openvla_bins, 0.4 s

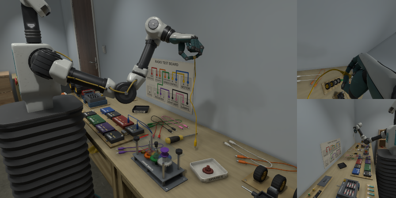R 198 -166 833, 40 92 2, 88 -38 -30, 0, tips 17 36 106, 18 56 108, 6 46 62, -10 44 56, -22 43 50. Base. Camera 533, -3 -95 -31

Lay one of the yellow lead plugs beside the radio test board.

112 93 146 130 68 118 0 128 128 128 128 128 128 128 128 128 128 128 128 128 128 128 128 128 128
